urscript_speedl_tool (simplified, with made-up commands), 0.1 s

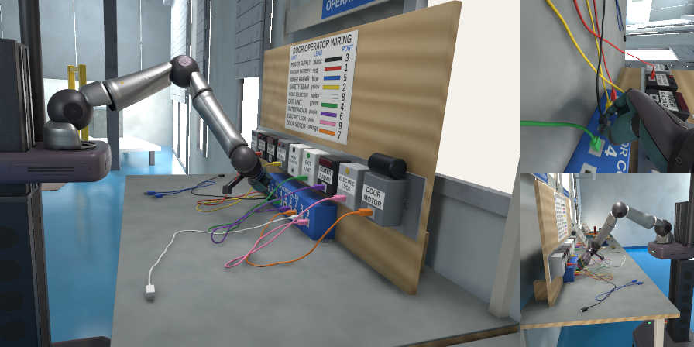R 55 344 1249, 69 68 26, -36 0 93, 1, tips 17 36 124, 16 60 125, 7 45 64, -10 43 56, -22 42 51. Base. Camera 392, 1 21 98, 100 -6 0

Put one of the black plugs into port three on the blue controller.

speedl(in_tool([-0.016, -0.006, 0.005, 0.00, 0.00, 0.00]), a=5)
rq_move(255)
set_thumb([0.000, 0.000, 0.000])
set_index([0.000, 0.000, 0.000])
set_middle([0.000, 0.000, 0.000])
set_ring([0.000, 0.000, 0.000])
set_little([0.000, 0.000, 0.000])
set_base([0.000, 0.000, 0.00])
